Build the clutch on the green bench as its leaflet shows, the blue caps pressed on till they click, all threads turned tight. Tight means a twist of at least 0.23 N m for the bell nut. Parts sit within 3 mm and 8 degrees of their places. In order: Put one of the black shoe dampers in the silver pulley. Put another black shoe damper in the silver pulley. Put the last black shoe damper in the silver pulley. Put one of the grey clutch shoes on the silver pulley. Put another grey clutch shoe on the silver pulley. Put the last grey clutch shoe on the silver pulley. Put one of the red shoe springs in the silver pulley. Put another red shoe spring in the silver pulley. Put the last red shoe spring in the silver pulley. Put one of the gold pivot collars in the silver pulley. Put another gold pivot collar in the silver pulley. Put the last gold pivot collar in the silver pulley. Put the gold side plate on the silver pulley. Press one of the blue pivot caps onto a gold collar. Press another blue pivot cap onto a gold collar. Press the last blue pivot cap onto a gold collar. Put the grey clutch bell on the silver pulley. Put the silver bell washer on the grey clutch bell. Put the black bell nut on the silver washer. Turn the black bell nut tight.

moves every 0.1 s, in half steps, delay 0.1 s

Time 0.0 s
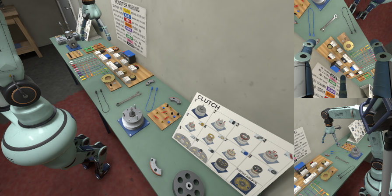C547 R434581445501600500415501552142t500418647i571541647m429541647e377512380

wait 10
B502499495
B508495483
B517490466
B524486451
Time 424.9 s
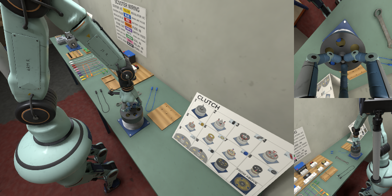C547 R479651371501600499559500581013t500487631i513503632m488511632e430517355

R499500498500530500500
R499500498500524500500
R499500498500516500500i474499481m515478480
R499500498500514500500
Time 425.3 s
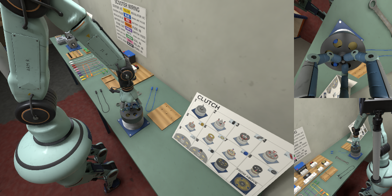C547 R479651371501600500573500569013t500487632i514502632m489513632e430517355

R499500498500512500500
R501500498500512500500i474501481m514476480
R501500498501514502500
R501500498501512502500
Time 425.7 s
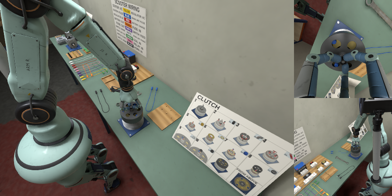C547 R479651371501600500578500563013t500487632i513502632m489513632e430517355

R501500498500512500500i474502482m514474480
R501500496500512500500
R501500496500512500500i474504482m513473479
R501500496500512500500
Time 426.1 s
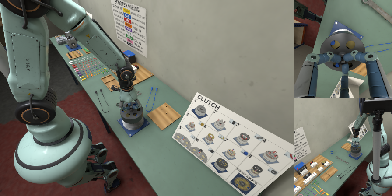C547 R479651371501600500583499556013t500486632i513502632m489513632e430517355

R501500496500514500500
R501500496501522502500t501514489i474505482m513472478
R499500498500498500500
hold
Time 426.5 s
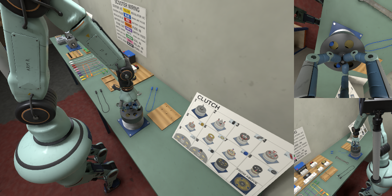C547 R479651371501600500588499548013t500486632i512502632m489514632e430517355

hold
hold
hold
R500500500500500500500
hold
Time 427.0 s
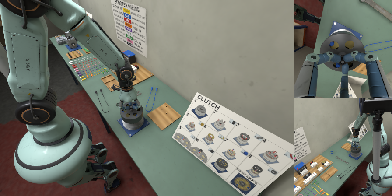C547 R478651371502600500584499554013t500486632i511504632m488513633e430517355

hold
hold
R500500500500500500500
hold
Rt501514489i476504483m514472478
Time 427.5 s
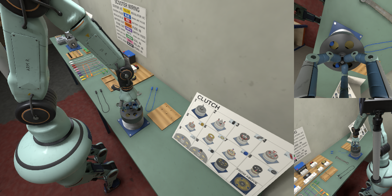C547 R478651372502600500584499555013t500486632i511504632m487513633e429517355

hold
Ri478501485
Ri493481489m515476480
Rt501518487i500484497m516478480
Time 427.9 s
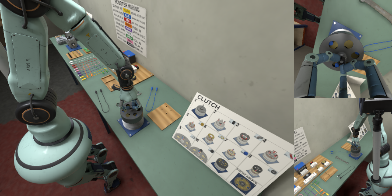C547 R479651372502600500584499555014t500484633i490507618m486510633e430517355

Ri504492502m516479480
Rt500509494i500503502m510491492
Rt500499500i498509500m500499500
Rt500496500i499509499m498500500
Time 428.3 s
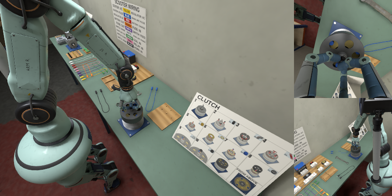C547 R479651371502600500584499554011t500485632i492502619m487511633e429517355

Rt500494500i502508499m495501500
Rt500487502i518510507m489504500
Rt500489501i525508511m485506499
Ri525507511m490504499
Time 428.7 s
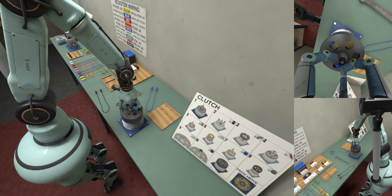C547 R478651371502600500584499554028t500473634i504512624m477514633e430517355

Ri517505508m497501500
R501496498i513501505m501499500
R501488496501502502500t500500499
R501472498501504502500m501499500
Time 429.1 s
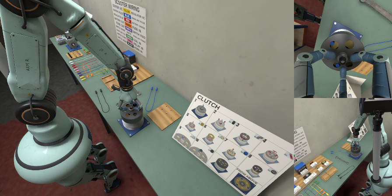C547 R478650371501600500584499554042t500471633i523515632m474515633e429517354

R502456499
R500440500
R500428500
R500428500
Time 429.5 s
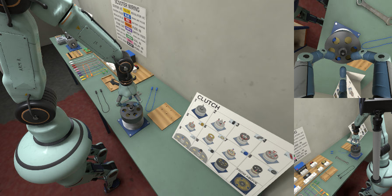C547 R479637371501600500585499553042t500471632i525515632m474515633e419513351

R500438500
R500454500
R500472500
R502486499
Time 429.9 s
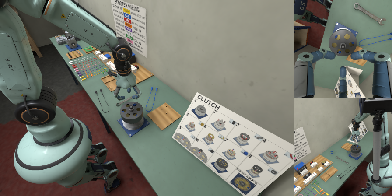C547 R479627371501600500585499553042t500471632i525515632m474515633e412511348

hold
R500500500
hold
hold
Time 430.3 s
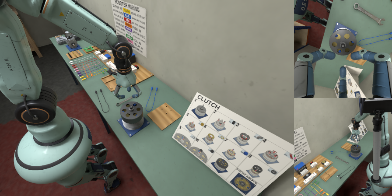C547 R479626371501600500585499553042t500471632i525515632m474515633e412511348

hold
hold
hold
hold
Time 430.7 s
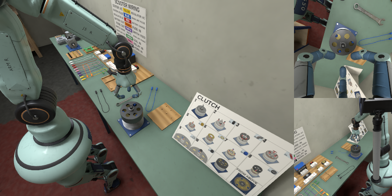C547 R479626371501600500585499553042t500471632i525515632m474515633e412511348

done
